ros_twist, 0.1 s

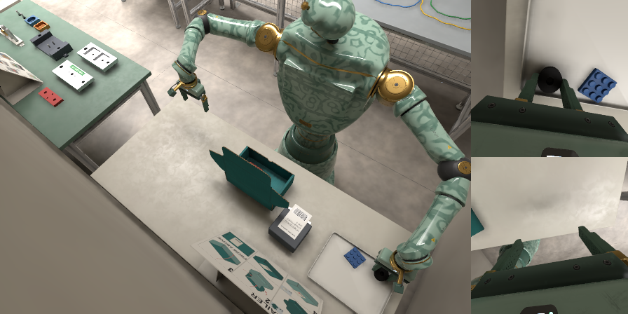R 377 -427 981, 0 0 -100, 0 -100 0, 110. L 520 523 820, 15 -1 -99, -4 -100 0, 42. Base. Camera 882 246 1919, -36 -34 -87, -59 81 -8

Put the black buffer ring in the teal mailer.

right_twist: {linear: {x: 0.000, y: 0.000, z: 0.000}, angular: {x: 0.00, y: 0.00, z: 0.00}}
right_gripper: {position: 0.110}
left_twist: {linear: {x: -0.009, y: -0.046, z: 0.226}, angular: {x: 0.00, y: 0.00, z: 0.00}}
left_gripper: {position: 0.032}
cmd_vel: {linear: {x: 0.000, y: 0.000}, angular: {z: 0.00}}
